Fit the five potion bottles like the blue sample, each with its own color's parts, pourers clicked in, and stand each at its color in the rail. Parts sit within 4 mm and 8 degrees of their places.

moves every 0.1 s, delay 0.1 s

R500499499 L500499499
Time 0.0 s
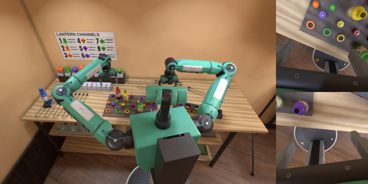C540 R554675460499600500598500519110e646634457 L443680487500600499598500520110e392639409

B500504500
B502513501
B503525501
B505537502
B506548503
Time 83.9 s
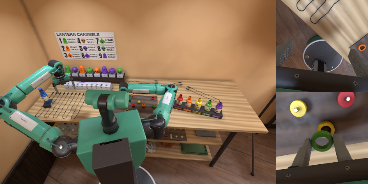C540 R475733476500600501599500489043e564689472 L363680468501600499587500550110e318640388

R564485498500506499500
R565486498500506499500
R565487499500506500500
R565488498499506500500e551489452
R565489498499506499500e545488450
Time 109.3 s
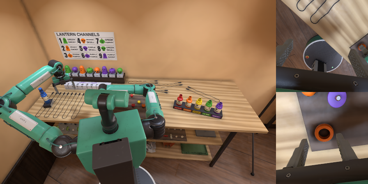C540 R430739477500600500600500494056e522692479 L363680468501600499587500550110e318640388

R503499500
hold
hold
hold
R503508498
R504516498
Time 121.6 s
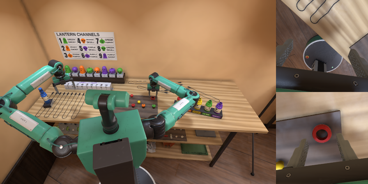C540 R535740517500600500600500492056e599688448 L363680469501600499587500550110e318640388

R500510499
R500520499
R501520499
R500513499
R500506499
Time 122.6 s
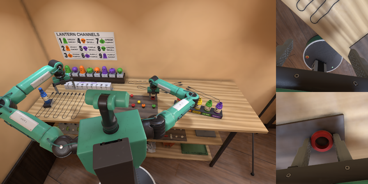C540 R535749517500600500600500493043e599691448 L363680469501600499587500550110e318640388

R500499499500500500490
R500499499500500500490
R500499499500500500490
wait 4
R502486498
R506474497
R517465492
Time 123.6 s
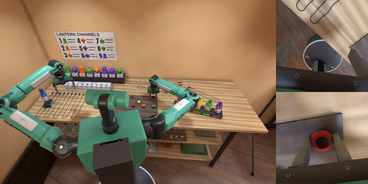C540 R536745516500600500600500493043e599690448 L363680469501600499587500550110e318640388

R529462486
R538461482
R543464480
R545467479
R546469479
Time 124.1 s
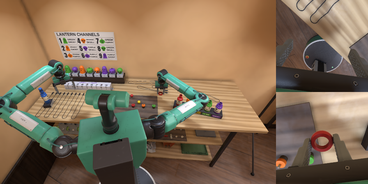C540 R554726508500600501600500493043e609683436 L364680468501600499587500550110e318640388

R546470479
R547471478
R548474478
R547477479
R542485481
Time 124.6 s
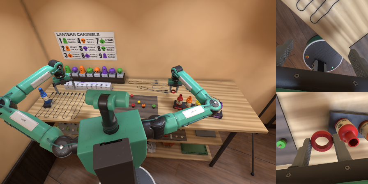C540 R580711496500600500600500493043e619678417 L364680468501600499587500550110e318640388

R535495483
R522506489
R511513494500500500500
R503510498
R500503499
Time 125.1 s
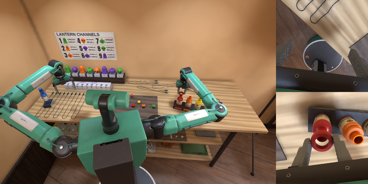C540 R594712490500600500600500493043e623677404 L364680469501600499587500550110e318640388

hold
hold
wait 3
R498499498
hold
hold
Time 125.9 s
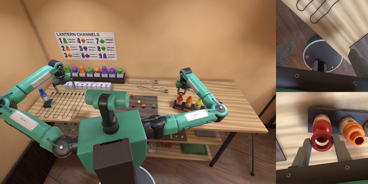C540 R593713490500600500600500493043e623677404 L364680469501600499587500550110e318640388

hold
R500499500
R501501500
R500502499
R500503499
R499504499
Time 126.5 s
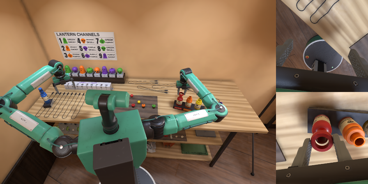C540 R593713490500600500600500493043e623677404 L364680469501600499587500550110e318640388

R499505499
R500504499
R500504499
R499504499
R499504499
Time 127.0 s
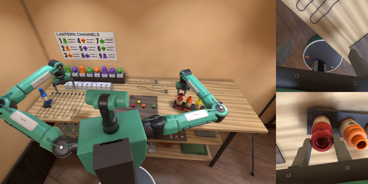C540 R593716491500600500600500493043e623677403 L364680469501600499587500550110e318640388

R500505498
R500505498
R500504499
R499504499
R499504499
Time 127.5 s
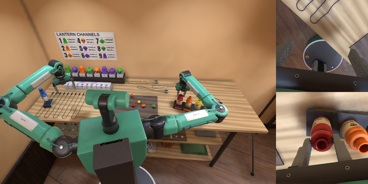C540 R593720491500600500600500493043e624677403 L364680469501600499587500550110e318640388

R500504499
R500504499
R499504499
R499503499
hold
